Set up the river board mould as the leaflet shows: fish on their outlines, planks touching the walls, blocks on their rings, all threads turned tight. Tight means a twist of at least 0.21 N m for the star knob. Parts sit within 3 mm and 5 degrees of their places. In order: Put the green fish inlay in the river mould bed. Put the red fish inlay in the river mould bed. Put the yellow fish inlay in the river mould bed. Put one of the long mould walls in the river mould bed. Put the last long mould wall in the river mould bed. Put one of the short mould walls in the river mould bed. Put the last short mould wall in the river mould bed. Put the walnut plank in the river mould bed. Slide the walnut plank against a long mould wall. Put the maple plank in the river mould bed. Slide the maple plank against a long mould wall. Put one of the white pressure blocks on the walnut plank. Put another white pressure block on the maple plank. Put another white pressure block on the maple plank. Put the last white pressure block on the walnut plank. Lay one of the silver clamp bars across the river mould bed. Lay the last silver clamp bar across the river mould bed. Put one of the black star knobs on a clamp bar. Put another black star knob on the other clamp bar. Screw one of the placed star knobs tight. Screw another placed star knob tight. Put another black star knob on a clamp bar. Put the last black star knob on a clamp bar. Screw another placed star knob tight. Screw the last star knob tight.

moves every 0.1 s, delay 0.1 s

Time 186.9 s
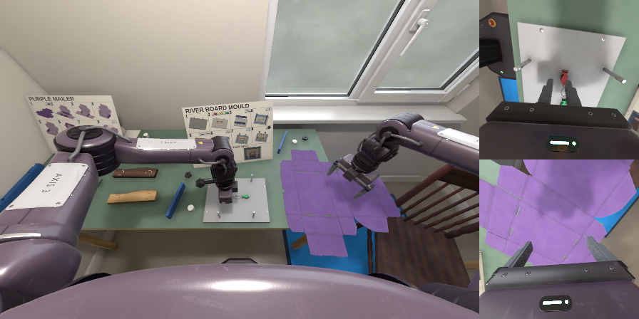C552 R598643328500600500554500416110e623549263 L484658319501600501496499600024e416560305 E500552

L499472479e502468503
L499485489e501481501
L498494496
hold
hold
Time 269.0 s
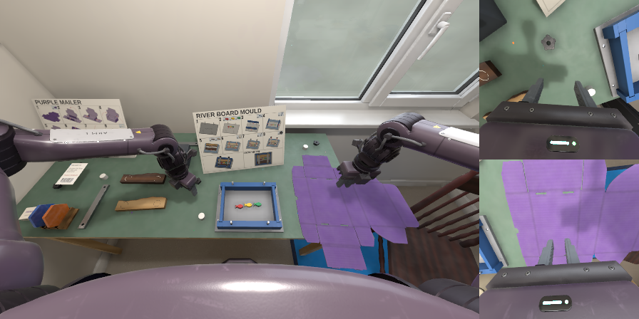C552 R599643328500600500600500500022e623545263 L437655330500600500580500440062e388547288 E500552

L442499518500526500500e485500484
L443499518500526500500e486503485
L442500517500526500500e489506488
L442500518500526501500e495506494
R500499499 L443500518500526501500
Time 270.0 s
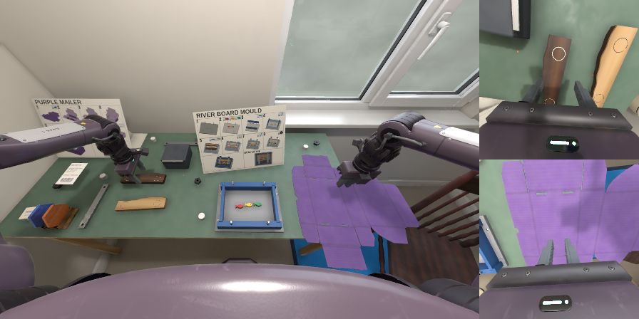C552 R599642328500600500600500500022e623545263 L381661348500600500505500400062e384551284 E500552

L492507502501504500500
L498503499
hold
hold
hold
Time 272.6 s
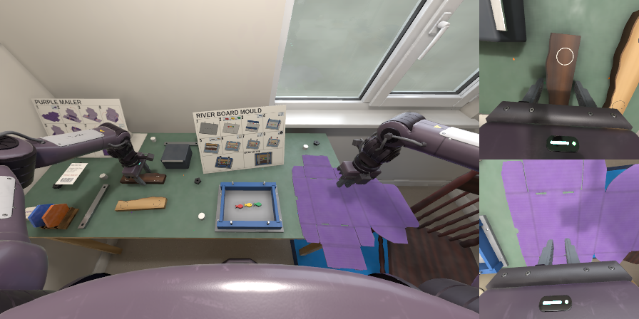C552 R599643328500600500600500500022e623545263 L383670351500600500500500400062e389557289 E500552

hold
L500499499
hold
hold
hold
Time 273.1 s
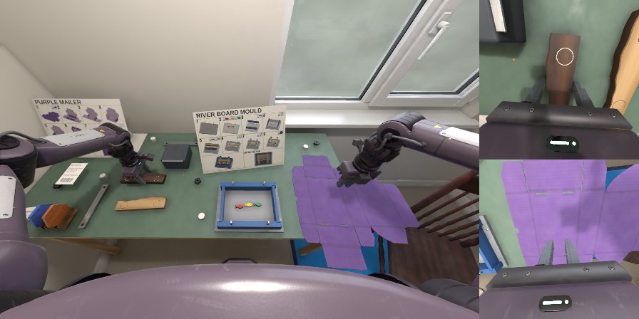C552 R599643328500600500600500500022e623545263 L383670351500600499499499400051e389557289 E500552

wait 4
L500495499
L501488498
L507475496
L516464493
L531463488
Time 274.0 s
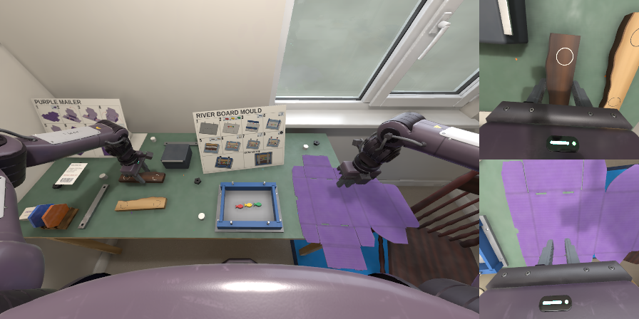C552 R599643328500600500600500500022e623545263 L385662350500600500499500400051e386551285 E500552

L546470483
L555482480
L559493479
L559498479500499500500e508497509
L560499479
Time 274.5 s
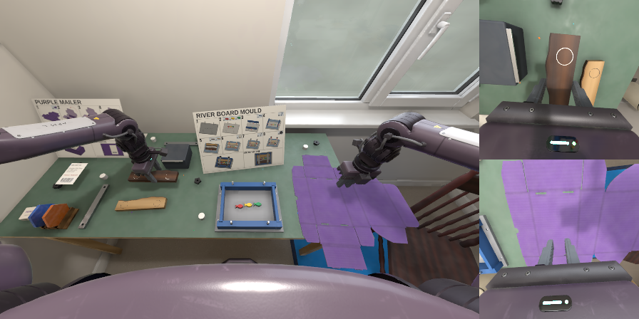C552 R599643328500600500600500500022e623545264 L412652341499600500499500400051e384546283 E500552

L561499478
L560500477
L560500478
L559500478
L559499478e533502525
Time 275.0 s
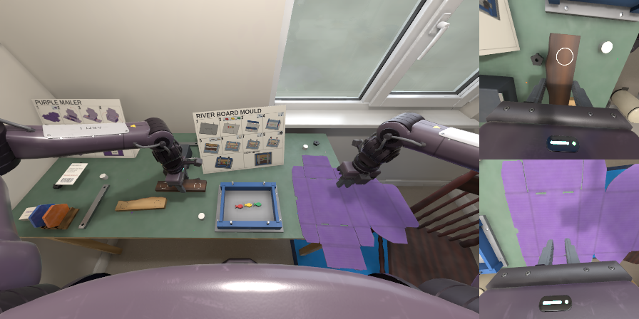C552 R599643328500600500600500500022e623545263 L445652330499600500500500400051e394547293 E500552

L559499479
L559499479
L559499478
L559499478
L559500478
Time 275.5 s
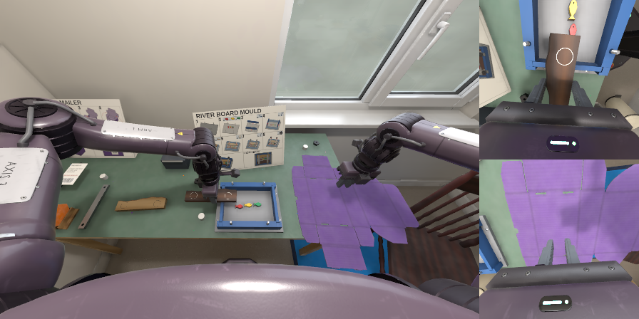C552 R599643328500600500600500500022e623545263 L478652319499600500500500400051e417551306 E500552

L557499479
L553499480
L542502484
L532504487
L518506492
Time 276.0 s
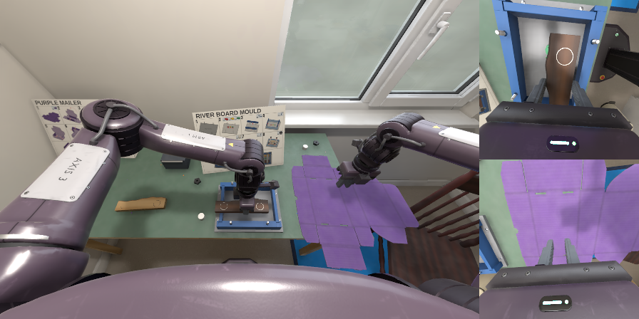C552 R598643328500600500600500500022e622545264 L506653309499600500500500400051e440555310 E500552

L507507496
L501504499
hold
hold
hold
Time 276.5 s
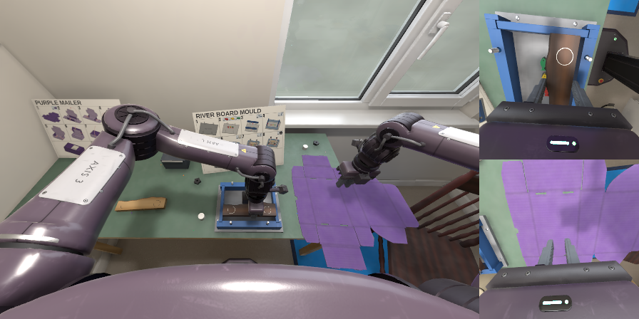C552 R598643328500600500600500500022e622545264 L510656308500600500500500400051e443557310 E500552

L500499499500499500500
hold
L499499499
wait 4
L498499499
hold
L498499499
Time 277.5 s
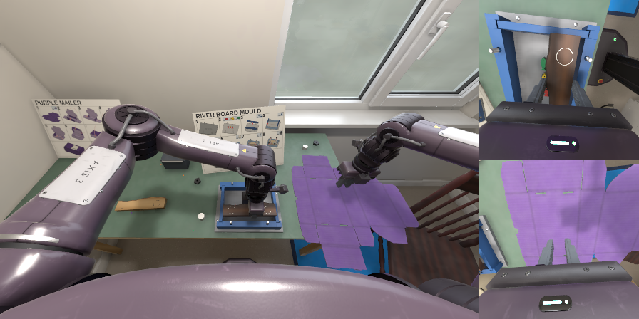C552 R598643328500600500600500500022e622545264 L510656308500600500501500400051e442557310 E500552

hold
hold
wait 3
L499500499500501500500
L498502498
L498503498
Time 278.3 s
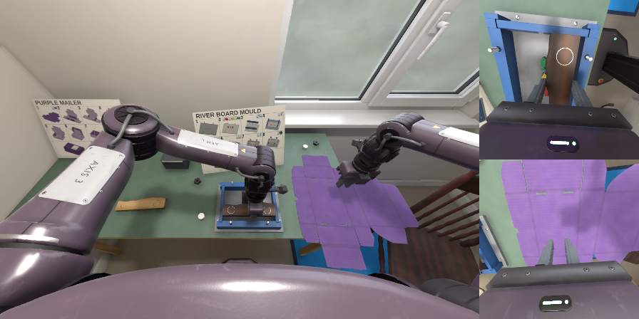C552 R598643328500600500600500500022e622545264 L509656308499600500500500400051e442557310 E500552

L499503499
L500504499
L499504499
hold
hold
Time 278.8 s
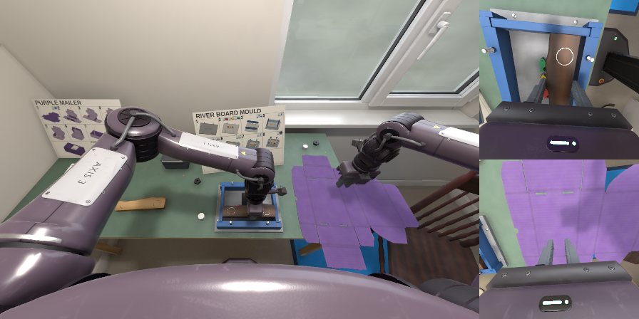C552 R598643328500600500600500500022e622545264 L509658308500600500500500400051e443559310 E500552

L499499499
hold
L499500499
L499506499
L499513499
L499517499
L500518499501501499500
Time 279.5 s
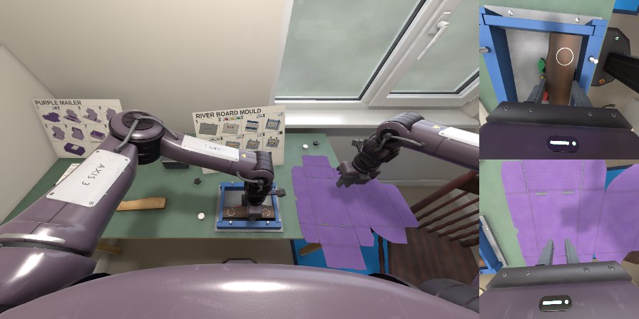C552 R598643328500600500600500500022e622545264 L509664308499600500500500400051e444561309 E500552

L499512499
L499505499500500500500
hold
L499500499
hold
hold
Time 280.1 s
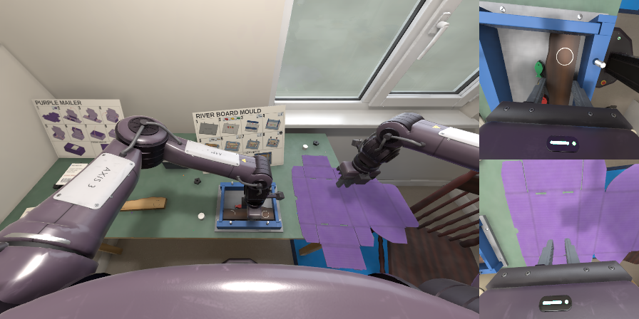C552 R598643328500600500600500500022e622545264 L509667308500600500499500400051e444563309 E500552

L499501499500500500510
L499501499500500500503
L499497499
L499491499
L499483498
L499478499
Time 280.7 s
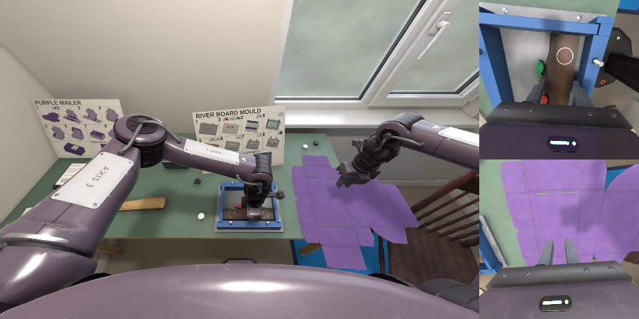C552 R598643328500600500600500500022e622545263 L509664308500600500499500400054e443561309 E500552

L499481496500500500536
L499489491
L499496489e503497500
L499499490e504499500
L499501493501500500533e502501500
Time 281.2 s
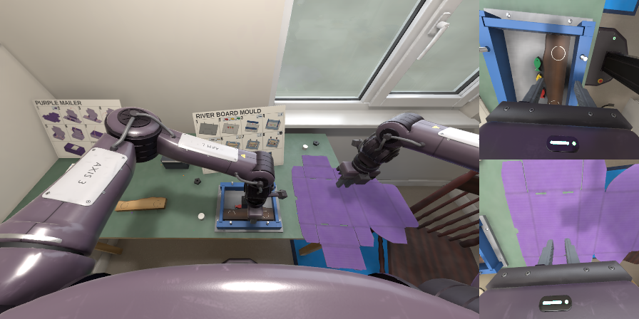C552 R598643328500600500600500500022e622545264 L509658304500600500499500400075e443558310 E500552

Le501501500
hold
hold
L499504499
L499513499
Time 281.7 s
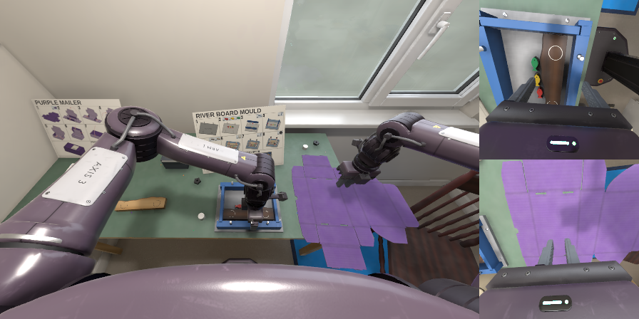C552 R598643328500600500600500500022e622545264 L509659303500600500499500400094e443559310 E500552

L500518499
L500516499
L499511496
L499505492
L499501489
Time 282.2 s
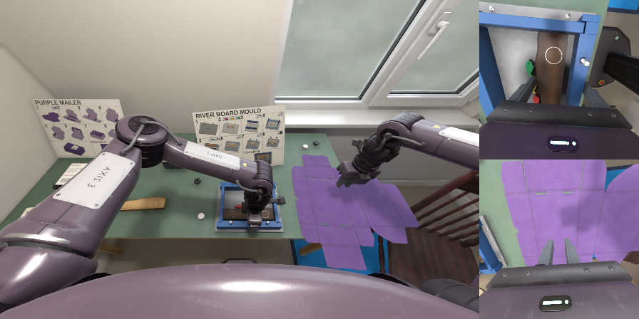C552 R598643328500600500600500500022e622545263 L509667302500600500499500400094e444563309 E500552

L499500489
L499500491
L499500495
L499499497
hold
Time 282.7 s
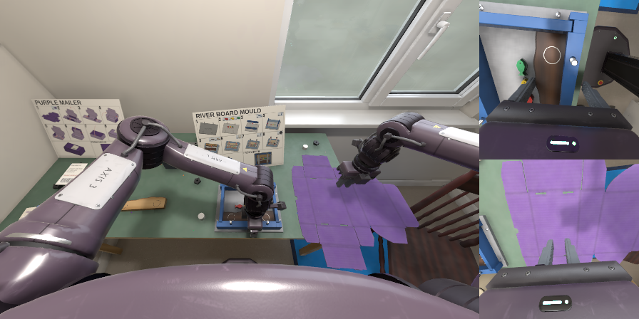C552 R598643328500600500600500500022e622545263 L509667299500600501499501400095e445564309 E500552

L499499498
L499499500
L499498501
hold
hold
hold
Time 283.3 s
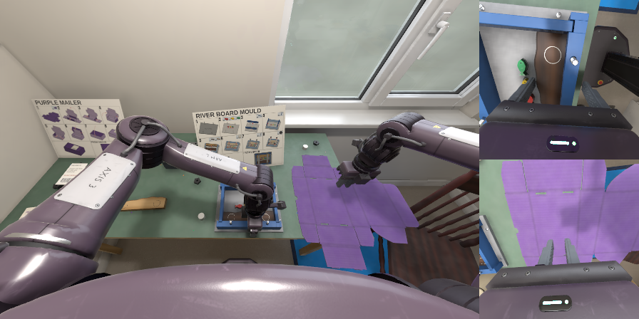C552 R598643328500600500600500500022e622545264 L509666300500600500499500400094e445563309 E500552

L499496500
L499489500500500500468
L498477499
L495467499
L483467502
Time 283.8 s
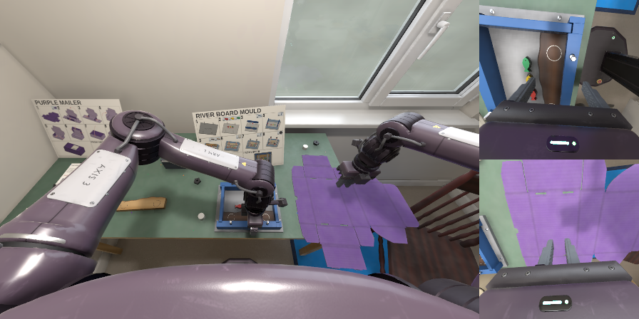C552 R598643328500600500600500500022e622545264 L509657300500600500499500400093e442558310 E500552

L470473504500499500500
L455483507
L444493508
L440499509499499500500
L439500509
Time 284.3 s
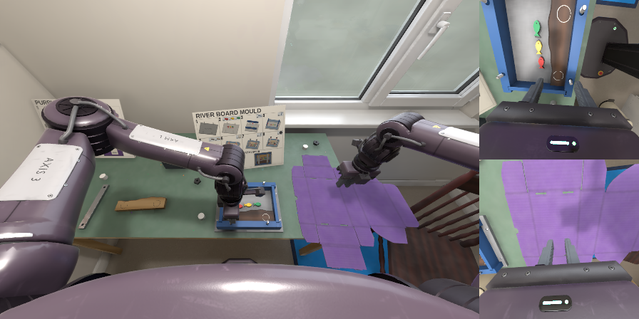C552 R598643328500600500600500500022e623545264 L484649304500600500501500400062e416551306 E500552

L439500509500499500500
L439500508e450492471
L438500509500499501500e453491467
L439499509e456495463
L439499509500499500500e460497460
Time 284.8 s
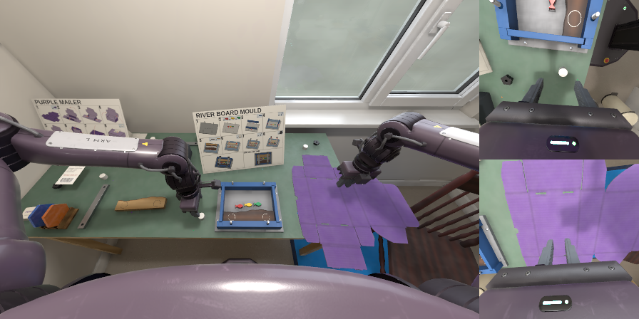C552 R599642328500600500600500500022e623545263 L451649309500600500502500400062e388547288 E500552

L438500509500498500500
L438500509
L439501509
L439502510500499501500
L440505509
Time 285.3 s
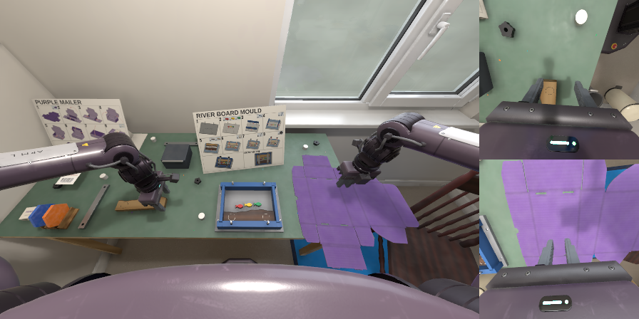C552 R599643328500600500600500500022e623545264 L417650315500600500505500400062e372548265 E500552

L442514509500499500500
L446524508
L456527506500499501500
L468524505501499501500
L482516503
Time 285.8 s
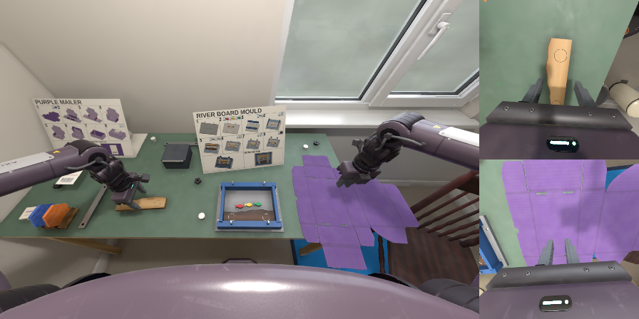C552 R599643328500600500600500500022e623545264 L391662319500600500506500400062e370552259 E500552

L492508500
hold
L500499499
hold
hold
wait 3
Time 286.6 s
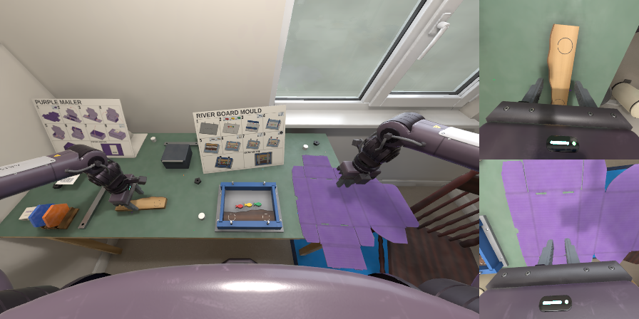C552 R599643328500600500600500500022e623545264 L389664319500600500506500400062e370553260 E500552

L501499499
hold
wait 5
L503505499
L505511498
L503512498
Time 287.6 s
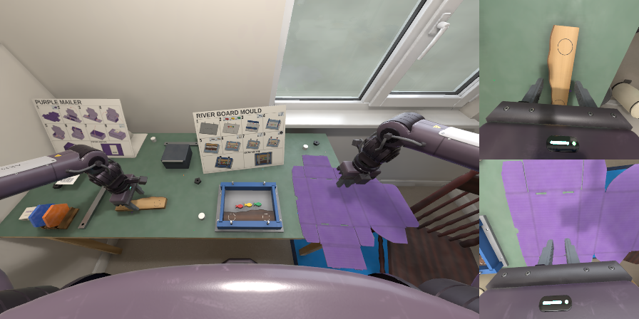C552 R599643328500600500600500500022e623545264 L390665319500600500506500400062e371553261 E500552

L501510499
L500507500
L500504499
L500501499
hold
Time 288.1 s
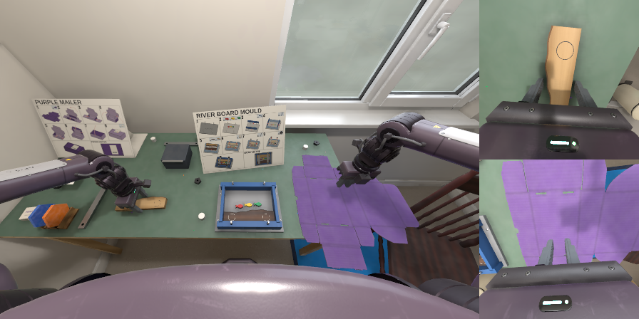C552 R599643328500600500600500500022e623545264 L391670319500600500506500400062e371554263 E500552

L500499499500500500475
hold
hold
hold
hold
hold
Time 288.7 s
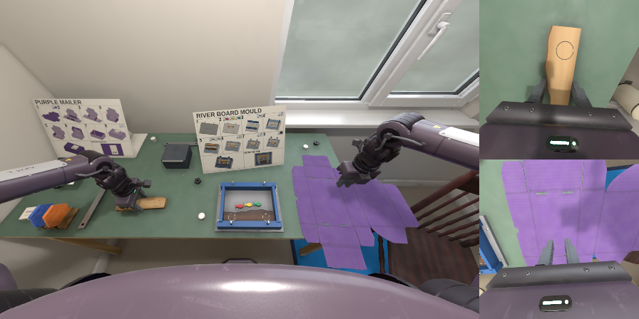C552 R599643328500600500600500500022e623545264 L391670319500600500506500400049e371554263 E500552

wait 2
L500495499
L501488499500499500500
L506475500500495500500
L513464500500490500500
L526458501500480500500
L538460501499471500500
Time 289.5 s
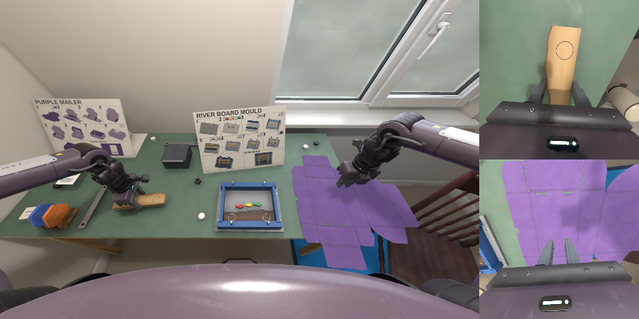C552 R599643328500600500600500500022e623545264 L395658319500600500518500402049e370551259 E500552

L546470502499465500500
L550481502500462500500
L551491502500462500500e515497531
L551497501500462500500e517497534
L550499501500461500500e522500536
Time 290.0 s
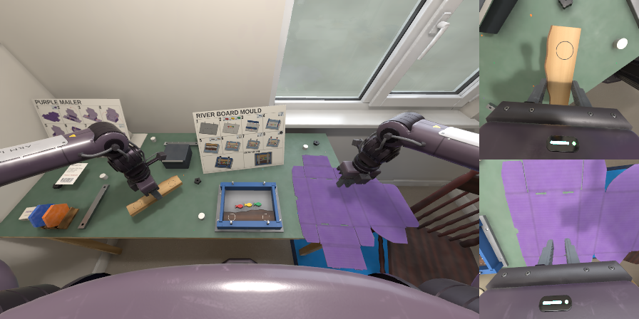C552 R599642328500600500600500500022e623545264 L420646321500600500576500435049e376549272 E500552

L550500501500461499500e523503534
L550500502500461499500e527505534
L550499502501461500500
L550499502500461500500
Re499501503 L549499502500461500500e536499532
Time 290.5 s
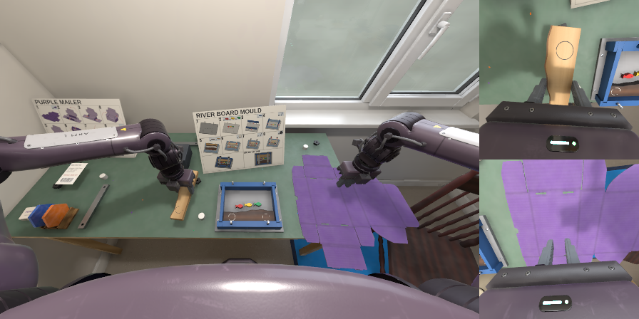C552 R599643328500600500600500500022e623545263 L448646322500600500600500503049e390552290 E500552

L550499501500461500500e539496531
L550498502501461500500e543494527
Re498497504 L549499501500461500500e542499525
Re498497504 L548498502500461499500e545497521
L549499502500461499500e545500517
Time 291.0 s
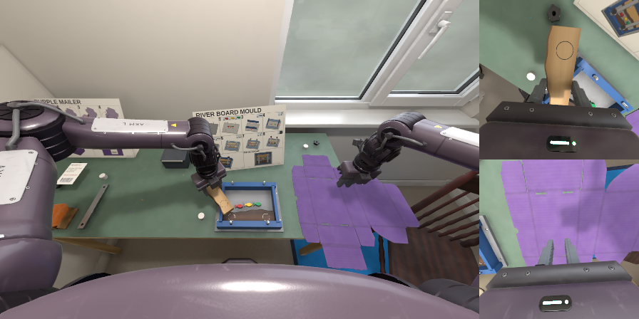C552 R599643328500600500600500500022e623545263 L476646324500600499571501570049e413550304 E500552

L548500502500462500500e548499514
L546502501500464500500e547496511
L541506501501467500500e543501507
L530514500501475500500e534510504
L520520500500483499500e524516502
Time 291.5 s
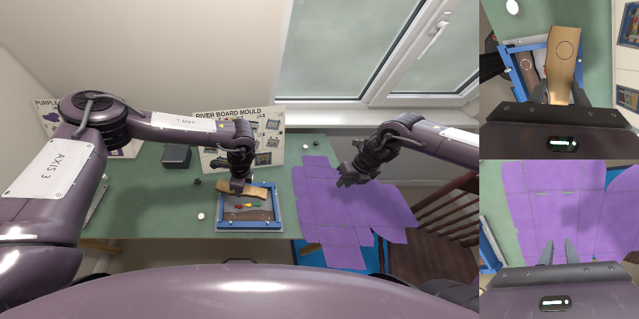C552 R598643328500600500600500500022e622546263 L500649325500600500513500599049e436551310 E500552

L511515500500490499500
L503509499
hold
L499500499
hold
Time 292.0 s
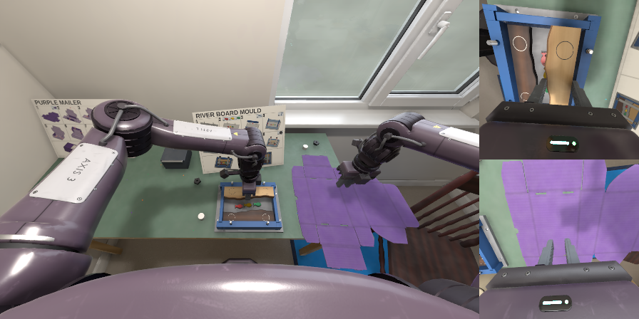C552 R598643328500600500600500500022e623546263 L505655325500600500500500600049e439555310 E500552

L499499499500499500500
L499499499
hold
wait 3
L498499499
hold
